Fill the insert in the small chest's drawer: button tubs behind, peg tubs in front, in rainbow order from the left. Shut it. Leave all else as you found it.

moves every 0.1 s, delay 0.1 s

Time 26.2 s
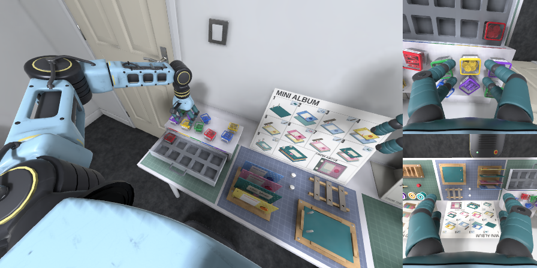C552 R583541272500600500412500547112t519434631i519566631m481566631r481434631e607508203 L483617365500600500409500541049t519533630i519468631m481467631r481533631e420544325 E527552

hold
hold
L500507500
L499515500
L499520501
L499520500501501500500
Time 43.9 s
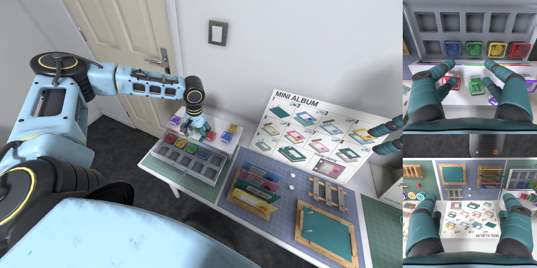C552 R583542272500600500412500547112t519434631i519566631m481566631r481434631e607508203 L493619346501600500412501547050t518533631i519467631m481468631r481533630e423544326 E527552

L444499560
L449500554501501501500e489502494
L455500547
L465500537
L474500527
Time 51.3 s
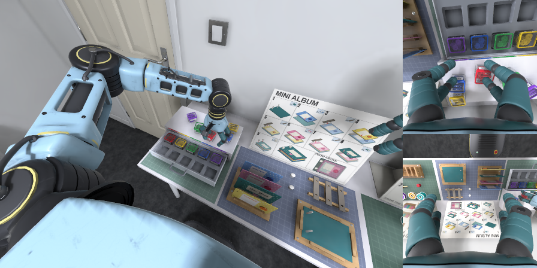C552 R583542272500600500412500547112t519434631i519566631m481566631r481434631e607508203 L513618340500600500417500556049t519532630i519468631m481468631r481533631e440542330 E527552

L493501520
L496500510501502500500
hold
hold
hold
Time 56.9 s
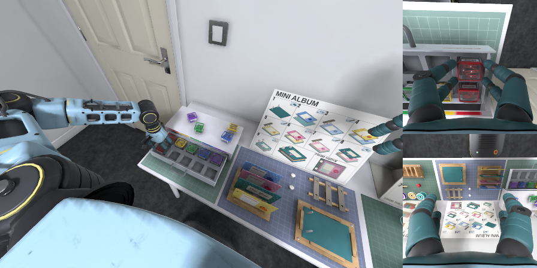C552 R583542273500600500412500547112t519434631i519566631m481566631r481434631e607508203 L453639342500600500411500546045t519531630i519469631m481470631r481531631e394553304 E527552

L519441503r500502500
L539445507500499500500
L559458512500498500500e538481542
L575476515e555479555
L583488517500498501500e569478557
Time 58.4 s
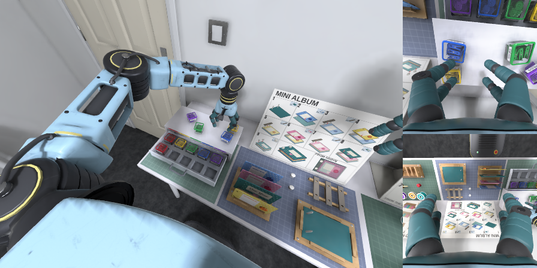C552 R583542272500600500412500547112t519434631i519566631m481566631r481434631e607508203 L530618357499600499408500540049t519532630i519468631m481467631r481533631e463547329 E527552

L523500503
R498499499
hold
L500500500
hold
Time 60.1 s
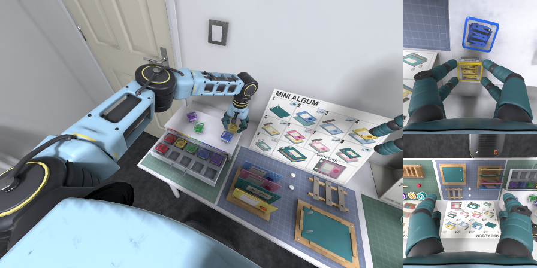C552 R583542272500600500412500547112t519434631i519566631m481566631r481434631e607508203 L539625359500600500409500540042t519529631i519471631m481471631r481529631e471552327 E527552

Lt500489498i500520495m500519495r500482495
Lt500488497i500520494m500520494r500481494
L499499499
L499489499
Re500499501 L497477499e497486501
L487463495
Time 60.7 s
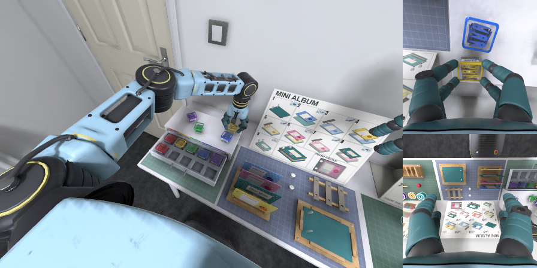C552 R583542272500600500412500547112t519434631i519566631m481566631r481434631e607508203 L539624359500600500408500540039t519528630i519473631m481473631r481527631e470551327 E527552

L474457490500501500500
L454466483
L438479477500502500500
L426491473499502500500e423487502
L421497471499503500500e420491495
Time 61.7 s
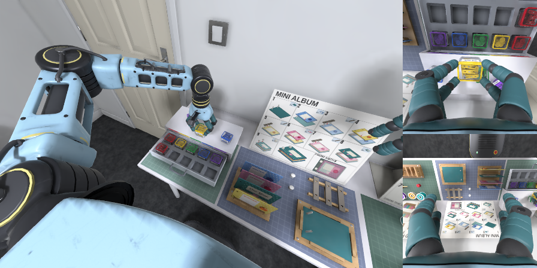C552 R583542272500600500412500547112t519434631i519566631m481566631r481434631e607508203 L498611345501600502410500545039t519528630i519473631m481473631r481527631e424541326 E527552

L424507471498503501500
L438525475
L454543481
L473554488
L487555494
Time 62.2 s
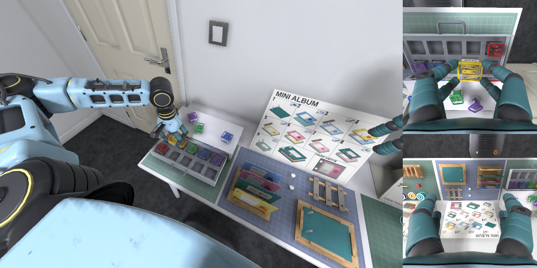C552 R583542272500600500412500547112t519434631i519566631m481566631r481434631e608508203 L470620335501600500412501547039t519528630i519473631m481473631r481527631e399550309 E527552

L495546497
L498534498
L499520498e505501506
L499510498501500500500e503499504
hold
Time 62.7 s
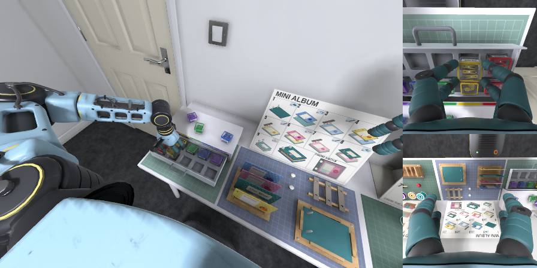C552 R583542272500600500412500547112t519434631i519566631m481566631r481434631e607508203 L467635334500600499412500548039t519528630i519473631m481473631r481527631e400552311 E527552

hold
hold
L500499499
L500500499
L500504499500499500500
L500509499500498500500
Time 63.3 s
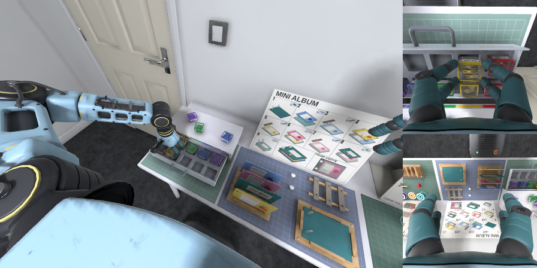C552 R583542272500600500412500547112t519434631i519566631m481566631r481434631e607508203 L467636334500600500412500548039t519528630i519473631m481473631r481527631e400551311 E527552

L500512499500497500500
L500512499500497500500t499491498i500514496m500514496r500486496
Lt500497499i500505499m500505499r500495499
Lt500501500i500499500m500499500r500501500
L500501499t500503500i500497500m500497500r500503500
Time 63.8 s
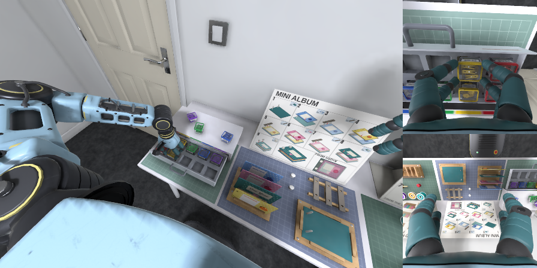C552 R583542272500600500412500547112t519434631i519566631m481566631r481434631e607508203 L467640334500600500411500545040t519528630i519472631m481472631r481528631e402552312 E527552

hold
hold
L500498499
L500488499i500499500m500499500r500501500
L501475500t500502500i500498500m500498500r500503500
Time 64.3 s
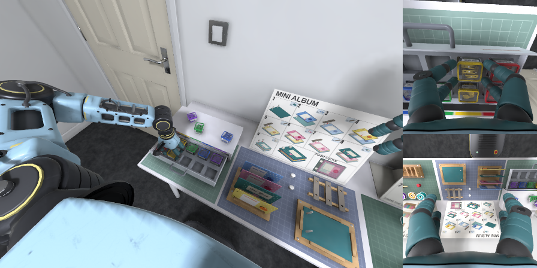C552 R583542272500600500412500547112t519434631i519566631m481566631r481434631e607508203 L468640334500600500410500545045t519531630i519469631m481469631r481530631e402552312 E527552

L504456503
L509444507500501500500m500498500
L514447512500511500500
L519460516500522500500
L522475519500533500500e520486518
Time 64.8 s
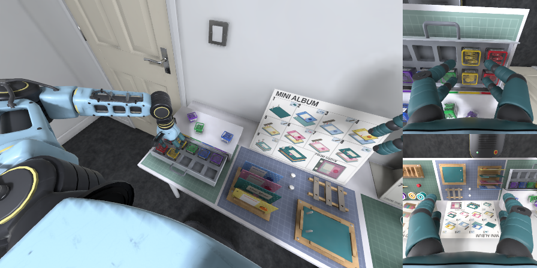C552 R583542272500600500412500547112t519434631i519566631m481566631r481434631e607508203 L470625336500600500411500546048t519532630i519468631m481468631r481533631e400550311 E527552

L524485522500540500500
L527491524500543500500
L530495526500545500500
L532498527501545500500
L533499529501545500500
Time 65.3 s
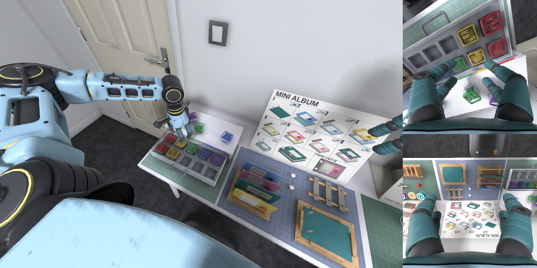C552 R583542272500600500412500547112t519434631i519566631m481566631r481434631e607508203 L481618346500600499451500587049t519532630i519468631m481467631r481533631e412545321 E527552

L533500529501544500500
L533500528501543499500e538498518
L530500525501539499500e536497515
L526500522501534499500
L519499517501527499500
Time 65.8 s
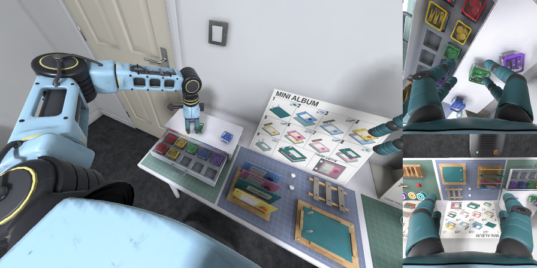C552 R583542272500600500412500547112t519434631i519566631m481566631r481434631e607508203 L493618357500600499506501600049t519532630i519468631m481467631r481533631e427544327 E527552

L514500512501520500500
L508499507501512500500
hold
hold
hold
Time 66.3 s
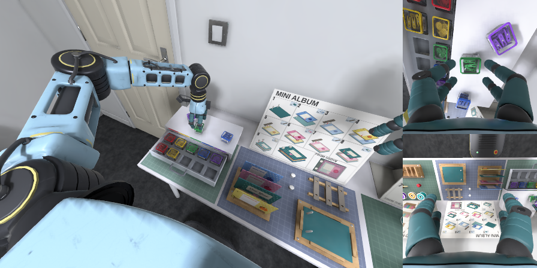C552 R583542272500600500412500547112t519434631i519566631m481566631r481434631e607508203 L498618361500600500528500596049t519532630i519468631m481467631r481533631e431544328 E527552

hold
L499508499
L500516499
L500521499
L500519499t500496500i500505500m500505500r500495500
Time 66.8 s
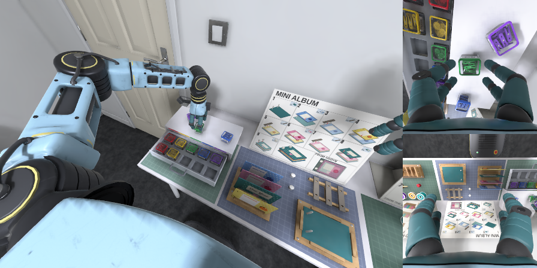C552 R583542272500600500412500547112t519434631i519566631m481566631r481434631e607508203 L498621361500600500529500596049t519532630i519468631m481467631r481533631e431545329 E527552

L499513499
Lt500496500m500505500
Lt500496500i500505500m500505500r500495500
Lt500498500m500504499
Lt500493499i500512498m500512498r500488498
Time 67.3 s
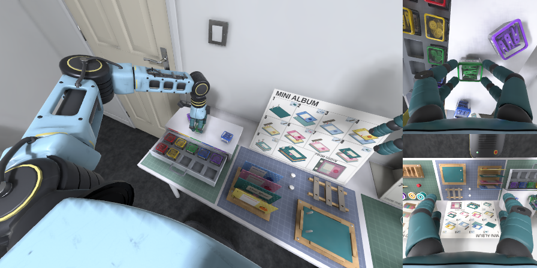C552 R583542272500600500412500547112t519434631i519566631m481566631r481434631e607508203 L498625361500600500528500596041t519529631i519472631m481471631r481529631e432547329 E527552

Lt500488497i500519495m500519495r500481495
Lt500487497i500520494m500520494r500480494
L500498499i500519494
L499489496
L497480493500498500500
L494478487500488500500
L490482480500477500500e486490495
L487489472500467500500
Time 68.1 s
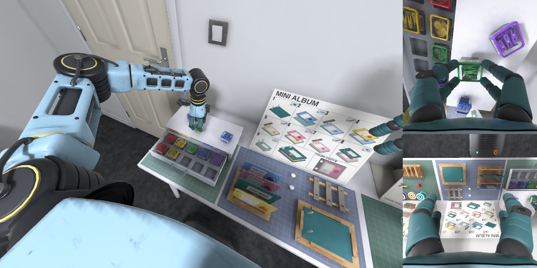C552 R583542272500600500412500547112t519434631i519566631m481566631r481434631e607508203 L497621359500600500525500597038t519528630i519473631m481473631r481528631e430545328 E527552

L484495466499460500500
L482498462499456500500
L481499459499455500500
L480499458499454500500
L481500458499454500500e476499487
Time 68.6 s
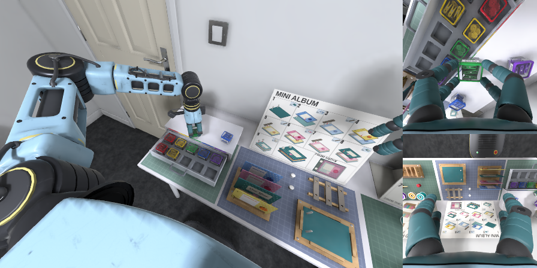C552 R583542272500600500412500547112t519434631i519566631m481566631r481434631e607508203 L491618346500600501469499595038t519528630i519473631m481473631r481528631e418544324 E527552

L482501460499454500500
L483503463499455500500
L484510466499459500500
L486518469499465500500
L489531476499477500500
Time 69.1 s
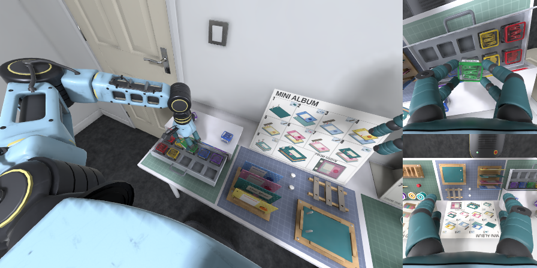C552 R583542272500600500412500547112t519434631i519566631m481566631r481434631e607508203 L484619333500600501424500565038t519528630i519473631m481473631r481528631e411545320 E527552

L493540484
L496540491500495500500
L498533496
L499521498
L499510498500500500500
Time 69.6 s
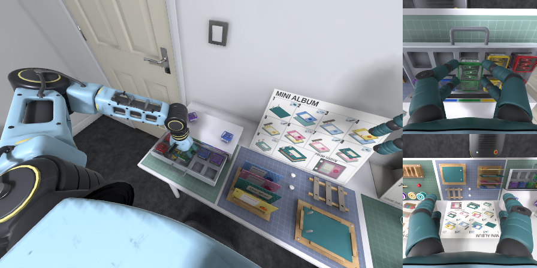C552 R583542272500600500412500547112t519434631i519566631m481566631r481434631e607508203 L482633327500600500412500548038t519528630i519473631m481473631r481528631e411549320 E527552

hold
L500500499
hold
hold
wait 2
L500505499500499500500
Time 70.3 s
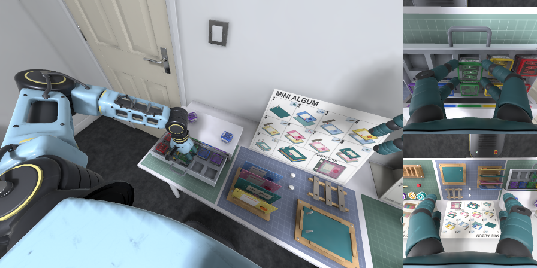C552 R583542272500600500412500547112t519434631i519566631m481566631r481434631e607508203 L482635326500600500412500548038t519528630i519473631m481473631r481528631e411550320 E527552

L500510499500498500500
L500513499500497500500
L500512499500497500500t499491498i500514496m500514496r500485496e505500504
L500508499t500497499i500505499m500505499r500495499
Lt500501500i500499500m500499500r500501500
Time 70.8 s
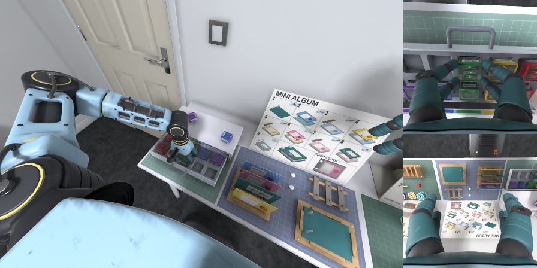C552 R583542272500600500412500547112t519434631i519566631m481566631r481434631e607508203 L482639326500600500411500545039t519528630i519473631m481473631r481528631e413551321 E527552

Lt500503500i500497500m500497500r500503500
hold
hold
L500498499
L500488499i500498500m500499500r500501500
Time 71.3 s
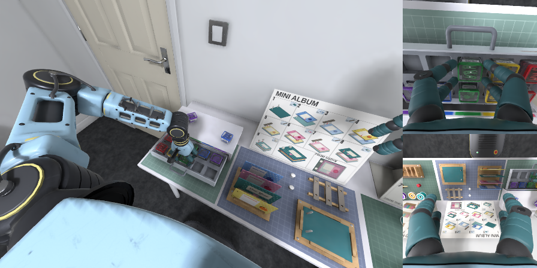C552 R583542272500600500412500547112t519434631i519566631m481566631r481434631e607508203 L482640326500600500410500544045t519531630i519470631m481469631r481531631e413551321 E527552

L500475499t500502500i500497500m500498500r500502500
L504457501t500502501
L512445504m500498500
L529446512500502500500
L547456519500504500500
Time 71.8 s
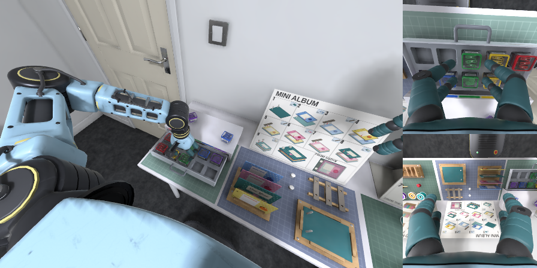C552 R583542272500600500412500547112t519434631i519566631m481566631r481434631e608508203 L485625328500600500410500545049t519533631i519467631m481468631r481532631e412547321 E527552

L563472526500505500500e560482528
L572486529500506500500
L575494530500506500500
L573498529500506500500
L567499526501505499500
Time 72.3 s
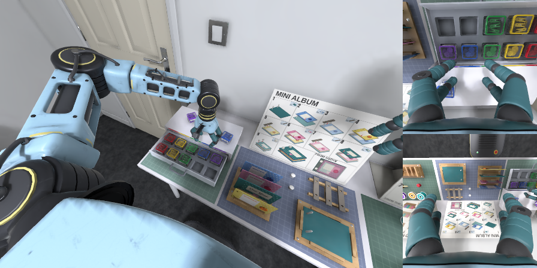C552 R583542272500600500412500547112t519434631i519566631m481566631r481434631e607508203 L508618337499600499414500551049t519533631i519467631m481467631r481532631e432542328 E527552

L558500522501505499500
L545500517
L533500513501503498500
L519500508
hold
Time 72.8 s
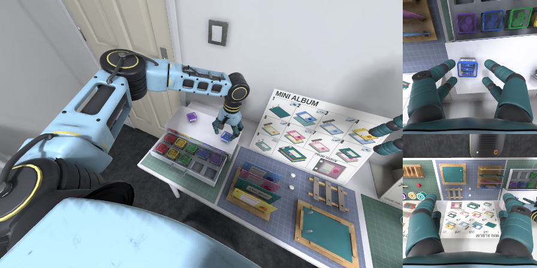C552 R583542272500600500412500547112t519434631i519566631m481566631r481434631e607508203 L528618345499600499417500555049t519533631i519467631m481467631r481532631e454545331 E527552

L502500501
hold
hold
L499508500e505501500
L500516500
L500520500500501500500
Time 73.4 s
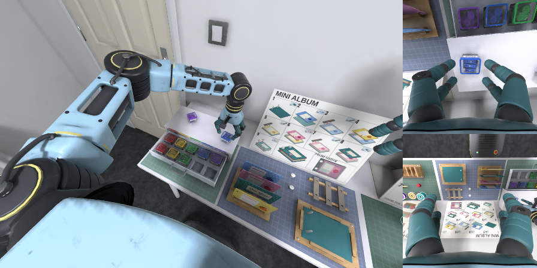C552 R583542272500600500412500547112t519434631i519566631m481566631r481434631e607508203 L530618346500600500417500556049t519533631i519467631m481467631r481532631e456545330 E527552

L499520500t500495500i500505500m500505500r500495500
L499513500
L499507500t500495500i500505500
Lt500495500i500505500m500505500r500495500
Lt500496499i500505499m500505499r500495499
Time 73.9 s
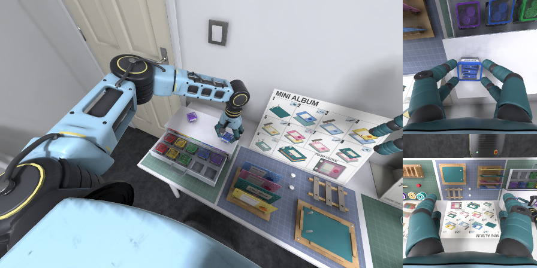C552 R583542272500600500412500547112t519434631i519566631m481566631r481434631e607508203 L530625346500600500417500556042t519529631i519470631m481471631r481529631e458548330 E527552

Lt500492498i500513497m500513497r500488497
Lt500487496i500520494m500520494r500481494
Li500521494m500520494r500480494
L498498499r500481495
L496489497
L490479492
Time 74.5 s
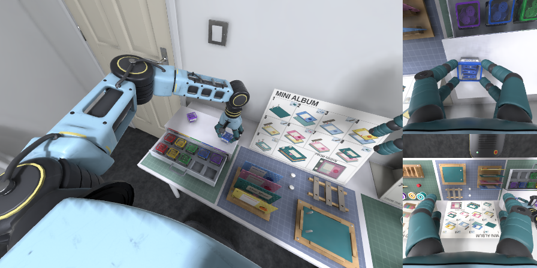C552 R583542272500600500412500547112t519434631i519566631m481566631r481434631e607508203 L530625346500600500417500556039t519527631i519472631m481472630r481527630e458548330 E527552

L474477478501498500500
L456482464500496500500e452482499
L441490451500495500500
L433496445499494500500
L432504444499494501500
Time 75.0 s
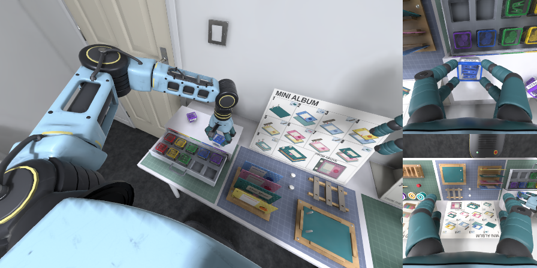C552 R583541272500600500412500547112t519434631i519566631m481566631r481434631e607508203 L516618336501600501415500553039t519527631i519472631m481472630r481527630e445542331 E527552

L436514447499494501500
L452529459499495501500
L470542473e484515496
L485543486
L493537493
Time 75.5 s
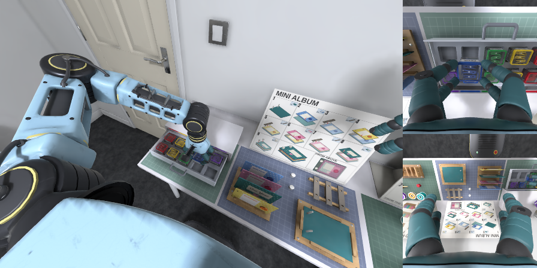C552 R583542272500600500412500547112t519434631i519566631m481566631r481434631e607508203 L497629320500600501412500547039t519527631i519472631m481472630r481527630e426546327 E527552

L497523497
hold
hold
hold
hold
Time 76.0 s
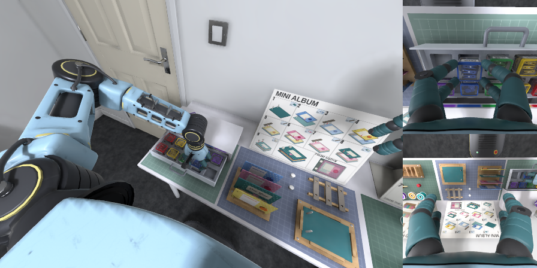C552 R583542272500600500412500547112t519434631i519566631m481566631r481434631e607508203 L496635319500600500412500547039t519527631i519472631m481472630r481527630e426549327 E527552

hold
L500505499
L500510499500499500500
L499513499
L499512499500498500500t499491498i500515497m500515497r500486497
L499508499t500497499i500505499m500505499r500495499
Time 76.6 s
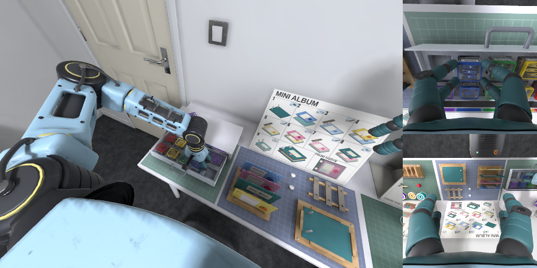C552 R583542272500600500412500547112t519434631i519566631m481566631r481434631e607508203 L496638319500600500412500547039t519527631i519472631m481472630r481527630e427550328 E527552

Lt500501500i500499500m500499500r500501500
Lt500503500i500497500m500497500r500503500
hold
Lr500502500
L500498500t500501500
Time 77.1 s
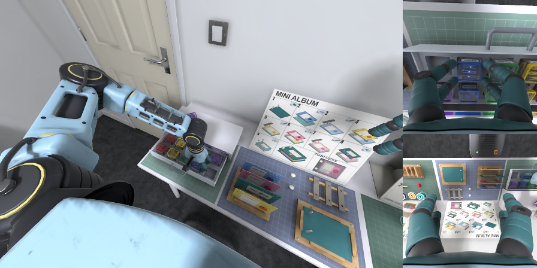C552 R583542272500600500412500547112t519434631i519566631m481566631r481434631e607508203 L496640319500600500411500546045t519530631i519469631m481469631r481530631e428551328 E527552

L500489500t500501500
L500477500t500503500i500498500m500498500r500502500
L499459504r500503500
L498446510500499500500
L496446525500492500500
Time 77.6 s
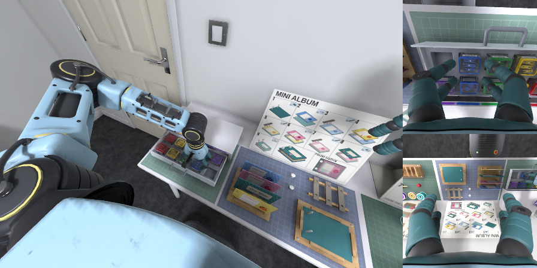C552 R583542272500600500412500547112t519434631i519566631m481566631r481434631e607508203 L496632320500600500411500546049t519532631i519468631m481468631r481532631e426549327 E527552

L494455541500483500500e488483493
L492471558500475501500e493489496
L491484570500471500500e499495499
L490494576500469500500e507500503
L490498578500469500500e511502505
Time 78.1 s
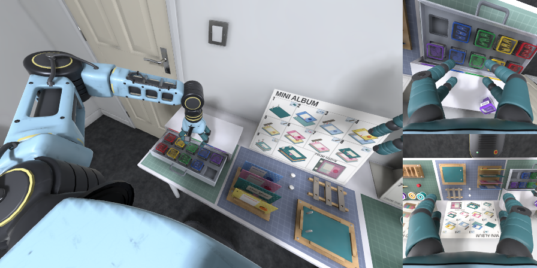C552 R583542272500600500412500547112t519434631i519566631m481566631r481434631e607508203 L494618339500600500402500521049t519533631i519467631m481467631r481533631e421543325 E527552

L489500578501469500500e519501508
L490500576501470500500
L491500569501473500500
L492499559501476500500
L494500545502482500500
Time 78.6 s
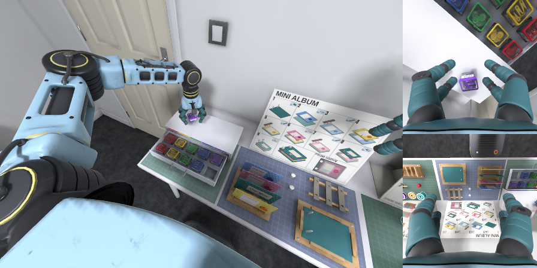C552 R583542272500600500412500547112t519434631i519566631m481566631r481434631e607508203 L491618368500600498402500481049t519533631i519467631m481467631r481533631e427544327 E527552

L495500533502487500500
L497500520502492500500
hold
hold
hold
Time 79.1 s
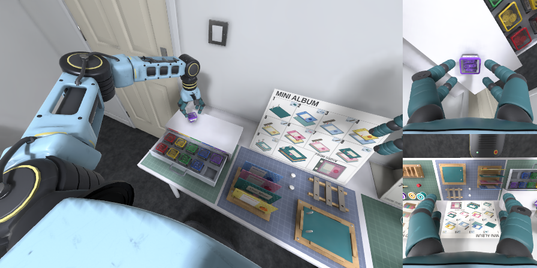C552 R583542272500600500412500547112t519434631i519566631m481566631r481434631e607508203 L489618379500600500406500467049t519533631i519467631m481467631r481533631e433545329 E527552

hold
L499508499
L499515499
L499520499500499501500
L499519499t500495500i500505500m500505500r500495500
L500513499
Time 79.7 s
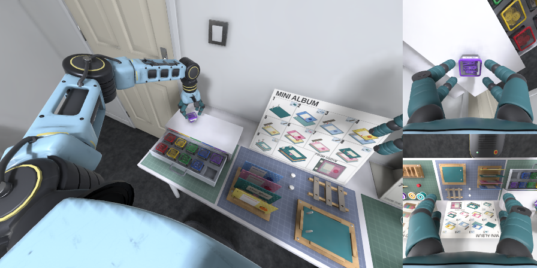C552 R583542272500600500412500547112t519434631i519566631m481566631r481434631e607508203 L489622379500600500406500466049t519533631i519467631m481467631r481533631e434547329 E527552

hold
Li500505500m500505500r500496500
Li500503500m500502500
Lt500493499i500510498m500510498r500490498
Lt500488498i500517496m500517496r500482496
Lt500487496i500520494m500520494r500480494
L499499499t500488497r500481495
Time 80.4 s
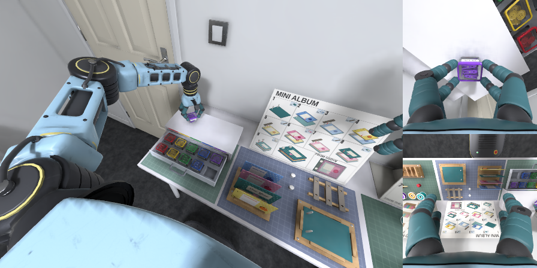C552 R583542272500600500412500547112t519434631i519566631m481566631r481434631e607508203 L489625379500600500406500466039t519527631i519472631m481473631r481527631e435548330 E527552

L500490497
L502481492500501500500
L507478476500508499500e490485497
L513481458500515500500e485487495
L518488441500522500500e483488494
L521494430500525500500e486492495
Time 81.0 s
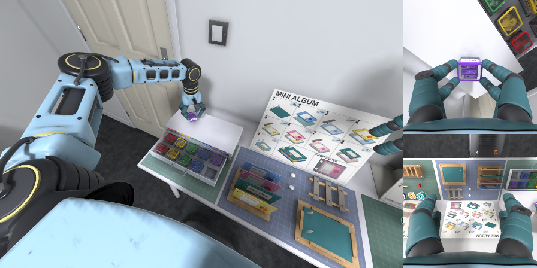C552 R583542272500600500412500547112t519434631i519566631m481566631r481434631e607508203 L491620374500600500404500472039t519527630i519472631m481473631r481527631e432545328 E527552

L523497425499527500500
L523499423499527500500
L524499422499528500500
L524500421499528500500
L524500421499528500500e517496505
